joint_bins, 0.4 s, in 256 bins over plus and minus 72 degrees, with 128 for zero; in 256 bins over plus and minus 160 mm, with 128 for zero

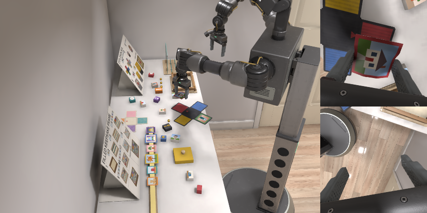R joints 120 39 -116 126 -71 15 113, 438 -264 313, 0 1 -100, 88 -48 0, 95. L joints 85 -7 -113 60 -68 6 59, 559 -1 99, 0 0 -100, 98 -18 0, 67. Torso joints 829. Base. Camera -189 1570 1321, 40 -69 -60, -87 -48 -2

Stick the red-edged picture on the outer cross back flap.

128 129 128 129 128 128 128 221 128 128 128 129 128 127 129 156 128 128 128 128
